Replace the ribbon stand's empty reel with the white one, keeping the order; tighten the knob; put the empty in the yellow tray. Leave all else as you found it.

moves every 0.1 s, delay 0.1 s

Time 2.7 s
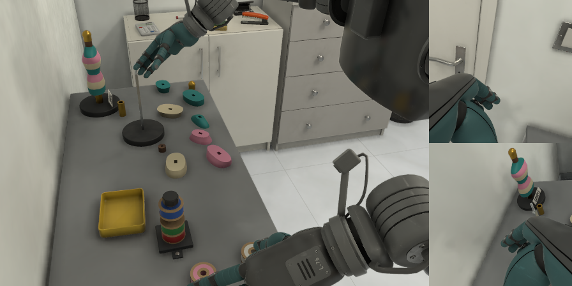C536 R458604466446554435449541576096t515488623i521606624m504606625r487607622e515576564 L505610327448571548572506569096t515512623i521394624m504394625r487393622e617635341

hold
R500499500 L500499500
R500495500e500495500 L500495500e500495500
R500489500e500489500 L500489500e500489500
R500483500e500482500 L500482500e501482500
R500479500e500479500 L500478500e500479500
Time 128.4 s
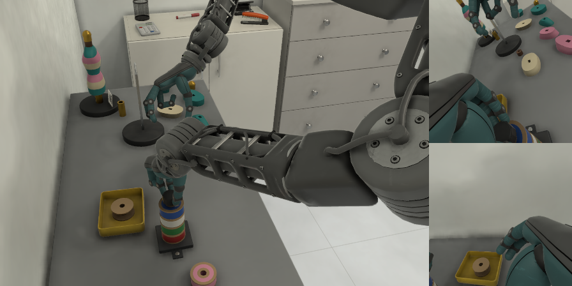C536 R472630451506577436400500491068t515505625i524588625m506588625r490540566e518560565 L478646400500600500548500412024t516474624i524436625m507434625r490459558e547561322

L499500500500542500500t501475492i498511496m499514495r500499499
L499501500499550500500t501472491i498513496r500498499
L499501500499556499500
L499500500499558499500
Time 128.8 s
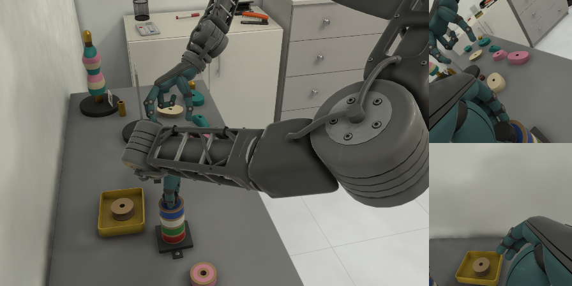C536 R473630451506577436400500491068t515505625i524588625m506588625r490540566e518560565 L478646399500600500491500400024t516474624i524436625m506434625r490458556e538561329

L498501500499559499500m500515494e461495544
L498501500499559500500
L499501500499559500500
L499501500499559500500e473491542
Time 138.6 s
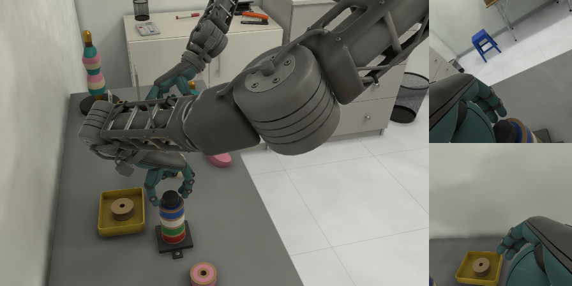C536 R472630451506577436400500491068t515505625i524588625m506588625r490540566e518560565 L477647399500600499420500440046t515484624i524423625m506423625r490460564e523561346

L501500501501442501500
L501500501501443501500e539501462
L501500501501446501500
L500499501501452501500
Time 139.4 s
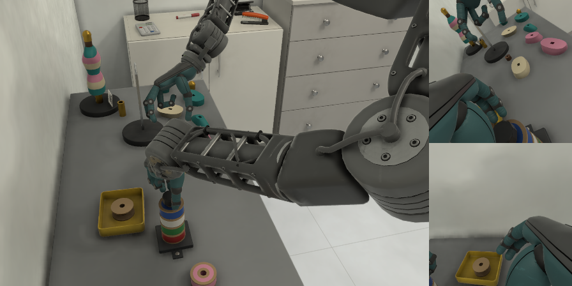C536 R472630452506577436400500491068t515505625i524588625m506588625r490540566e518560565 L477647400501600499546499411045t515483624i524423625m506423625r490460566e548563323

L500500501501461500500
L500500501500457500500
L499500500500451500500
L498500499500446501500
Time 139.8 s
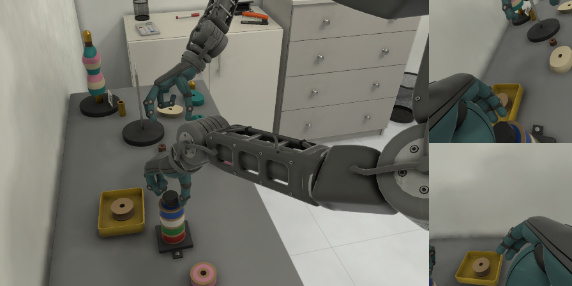C536 R472630451506577436400500491068t515505625i524588625m506588625r490540566e518560565 L478647400501600500585499447045t515483624i524423625m506423625r490460566e559572326

L499500499500442501500
L499500499499441500500e512537555
L499500500499441500500
L499500500499441500500e494525563
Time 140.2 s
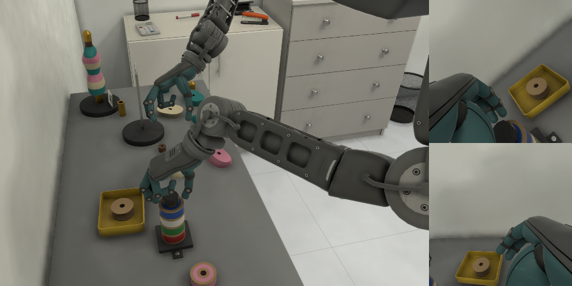C536 R473630452506577436400500491068t515505625i524588625m506588625r490540566e518560565 L477647400500600501598499521045t515483624i524423625m506423625r490460566e569588343

L500501501500441500500
L500501501500441500500
L500501501500442499500e477505563
L501500502499457499500
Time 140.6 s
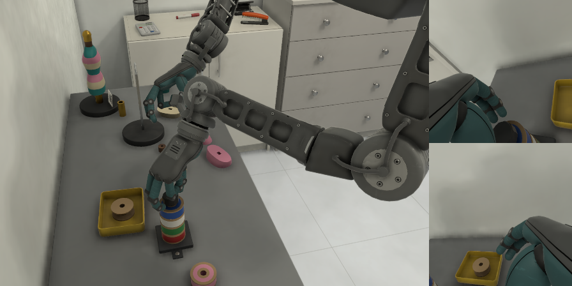C536 R472630451506577436400500491068t515505625i524588625m506588625r490540566e518560565 L476647399499600501553500585045t515483624i524423625m506423625r490460566e566596368

L500500501499479499500
hold
hold
hold
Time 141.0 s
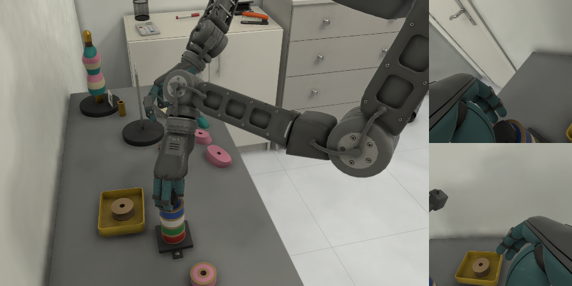C536 R472630451506577436400500491068t515505625i524588625m506588625r490540566e518560565 L477647400499600500517500599045t515483624i524423625m506423625r490460566e561596380

hold
Lt500498500i500502500m500503500
L500500500500502500500t500495500i500504500m500505500
L500500500500503500500i500504500m500505500
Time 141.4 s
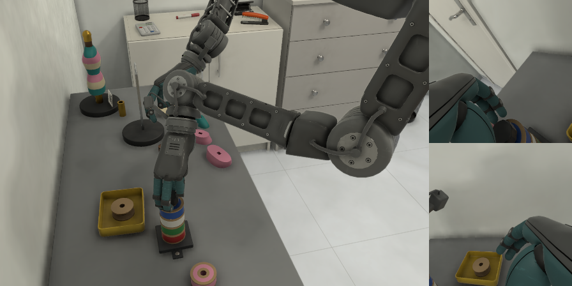C536 R472630451506577436400500491068t515505625i524588625m506588625r490540566e518560565 L477647400500600500517500599043t515483624i524424625m506424625r490460566e560596380

L500500500500503500500t500496500i500504500m500505500
L500500500500503500500t500497500i500504500m500505500
L500500501500508500500t500497500i500504500m500505500
L500500500500525500500t500497500i500504500m500505500
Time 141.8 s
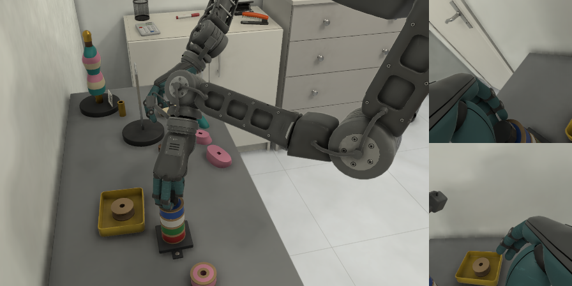C536 R472630452506577436400500491068t515505625i524588625m506588625r490540566e518560565 L477647400500600500522500598033t515478624i524429625m506431625r490460566e561596379

L500500500500544500500t500496500i500504500m500500499
L500500500500556500500t500496500i500504500m500500499e517492439
L500499500499558500500t500501500i500504500
L500499500499558500500t500494499i500503500m500505499e508479435
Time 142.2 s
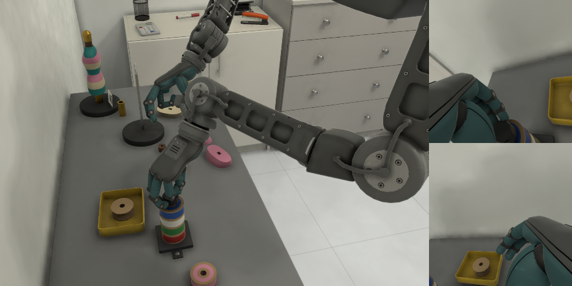C536 R473630452506577436400500491068t515505625i524588625m506588625r490540566e518560565 L477647400500600500573500568028t515475624i524433625m506431625r490460566e567595364

L501499500500558500500t502477493i499509497m500512496r500499498
L501500500501559500500t503463485i498516494m499518493r500500497
L501500500501558500500t504460482i497519492m499519491e486462447
L500499500500555500500i497519493m499521491r500500497
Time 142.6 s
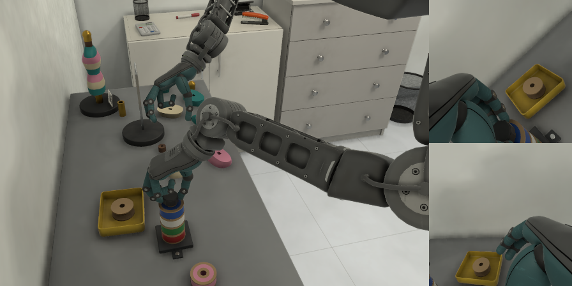C536 R472630451506577436400500491068t515505625i524588625m506588625r490540566e518560565 L477647400500600499600500494024t516473624i524435625m506433625r490460563e568586340

L500499500500551499500r500500497
L500499500501546499500
L499499500501542499500r500500497
L499499500500539500500
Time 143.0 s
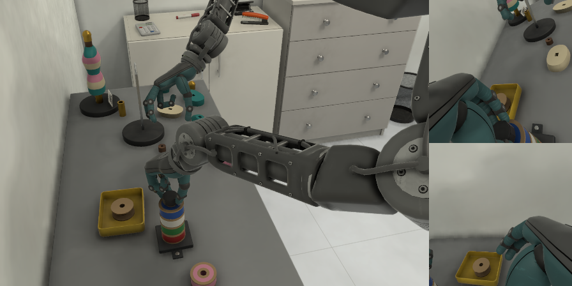C536 R472630451506577436400500491068t515505625i524588625m506588625r490540566e518560565 L478647400500600500574499433023t516472624i524436625m506433625r490460560e558570325

L499499500500537500500
L499500500500537500500r500499498
L498500500500537499500
L498499500500542499500
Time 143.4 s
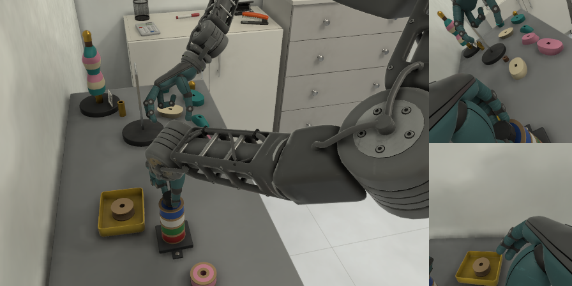C536 R473630451506577436400500491068t515505625i524588625m506588625r490540566e518560565 L478647399500600499531500405023t516473624i524436625m507433625r490459557e545561323

L498500500500549500500r500499499
L498500500500556500500
L498500500499558500500
L498500501499559499500
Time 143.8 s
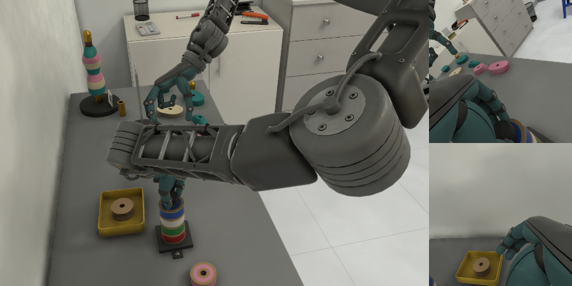C536 R473630451506577436400500491068t515505625i524588625m506588625r490540566e518560565 L477647399499600500464500407023t517472624i524435625m507433625r490458556e535561332

L499500501499559499500e462493545
L499500501499559500500
L499500500499559500500
L499500500499559500500e477490539
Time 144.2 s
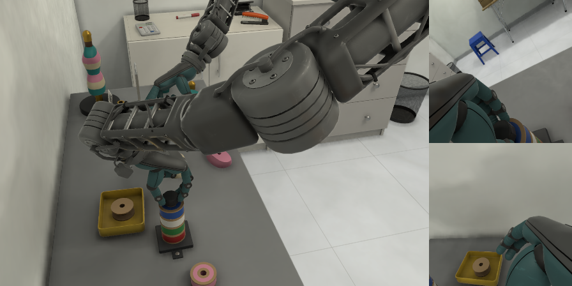C536 R472630451506577436400500491068t515505625i524588625m506588625r490540566e518560565 L477647399499600501408500460023t517472624i524435625m507433625r490458556e520559348

L499500500498559500500
L500500500498549500500t502462482r500499499
L500500500498528500500
hold
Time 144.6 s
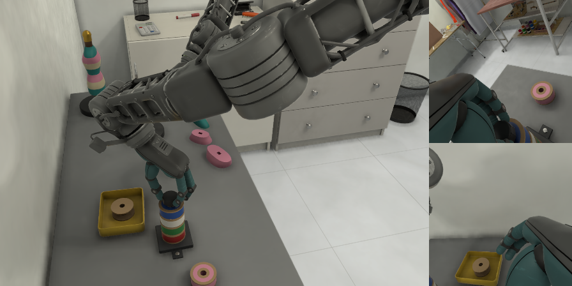C536 R472630452506577436400500491068t515505625i524588625m506588625r490540566e518560565 L477647399500600501405500531023t516473624i524436625m507433625r490457556e513556360

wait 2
Lt501477493i498510497m499512496
L501500500500499500500t500498500i500501500m500501500
L501500500500498500500t500502500i500498500m500498500
L501500500500497500500t501503500i500496500m500496500
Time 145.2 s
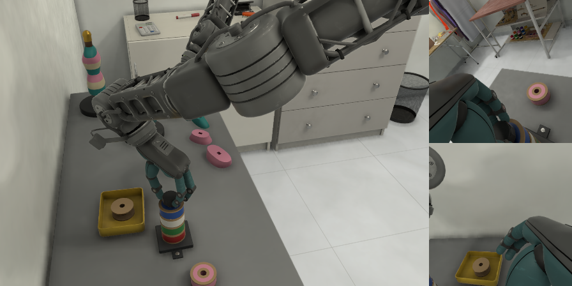C536 R472630451506577436400500491068t515505625i524588625m506588625r490540566e518560565 L477647398500600500406500533025t515474624i524435625m506433625r490457555e513556361

L500500500500496500500t501508499i500490500m500491500r500501502
L500500500500492500500t500510499i500489500m500490500r500502506
L500500500500474500500t500508500m500494500r500503507
L500500500500455500500t499502500i499497500m500499500r500502506e510506480
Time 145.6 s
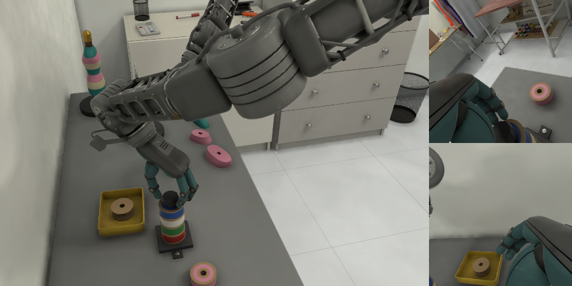C536 R472630452506577436400500491068t515505625i524588625m506588625r490540566e518560565 L477647399500600500404500527041t516482624i524426625m506424625r490458558e513556361

L500500499501444500500r500501505
L500500500501442500500
L500500501501442500500e527508459
L501500501501442500500r500500501
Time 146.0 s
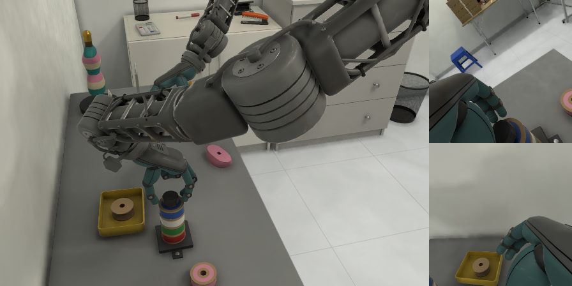C536 R472630452506577436400500491068t515505625i524588625m506588625r490540566e518560565 L477647399500600500408500460046t515484624i524423625m506423625r490460565e519559350

L501499501501442501500
L501500501501442501500e539503458
L501500502501443500500
L500500502501444500500
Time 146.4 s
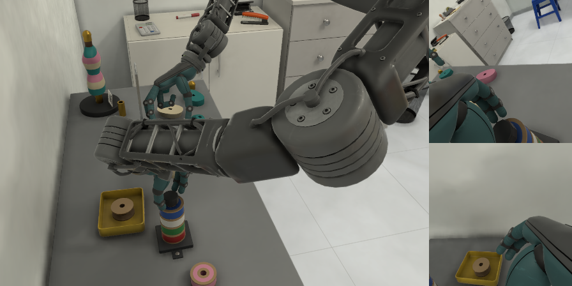C536 R472630451506577436400500491068t515505625i524588625m506588625r490540566e518560565 L477647399500600499456499410046t515484624i523423625m506423625r490460566e533562334

L501500502501451501500
L501500501501458501500
L501499501501463501500
L501500502501464500500e523510494
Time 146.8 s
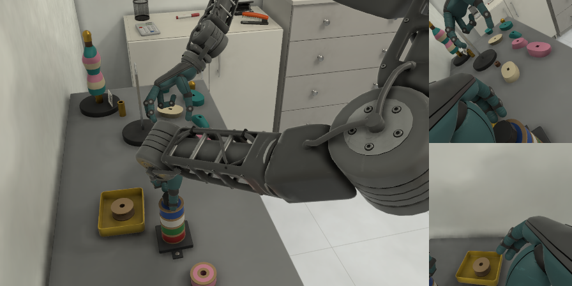C536 R473630451506577436400500491068t515505625i524588625m506588625r490540566e518560565 L477647399500600499526499403046t515484624i523423625m506423625r490460566e545561324

L501499502501464500500
L500500501500464500500
L499500500500460501500
L499500500500454501500
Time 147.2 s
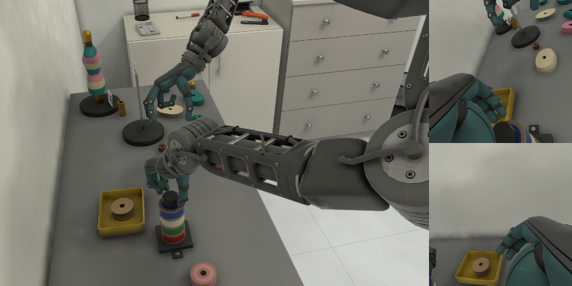C536 R473630452506577436400500491068t515505625i524588625m506588625r490540566e518560565 L478647400501600500573499432046t515484624i523423625m506423625r490460566e554567323

L499500500500448501500
L499500500500444501500e524540542
L498500499500442500500
L499500500500441500500
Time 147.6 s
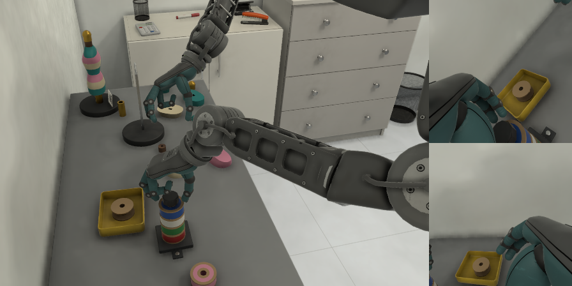C536 R473630452506577436400500491068t515505625i524588625m506588625r490540566e518560565 L477647400500600500600500493046t515484624i523423625m506423625r490460566e566582335

L499500500500441500500e498529562
L500501501499441500500
L499501500499441500500e484515564
L500501501500441499500
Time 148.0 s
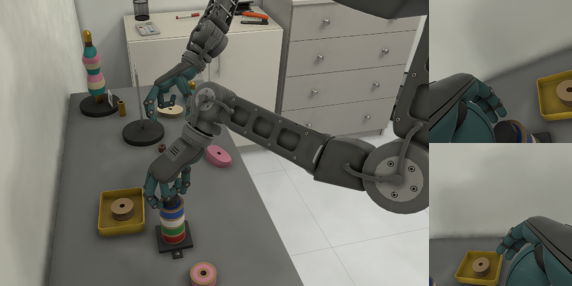C536 R473630452506577436400500491068t515505625i524588625m506588625r490540566e518560565 L477647399500600501574500567046t515484624i523423625m506423625r490460566e567594358

L500500502500450499500
L501500502499471499500
L501500501499490499500
hold
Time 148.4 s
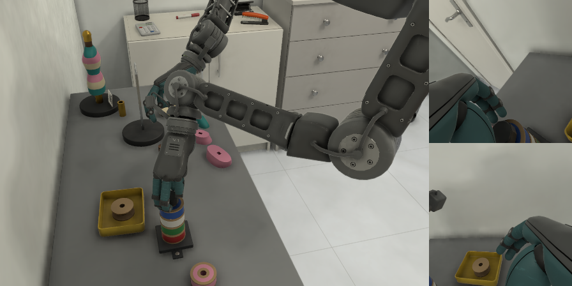C536 R472630452506577436400500491068t515505625i524588625m506588625r490540566e518560565 L476647400499600501518499598045t515484624i523423625m506423625r490460566e560596379

L500500501
hold
hold
L500500500500501500500t500495500i500504500m500505500
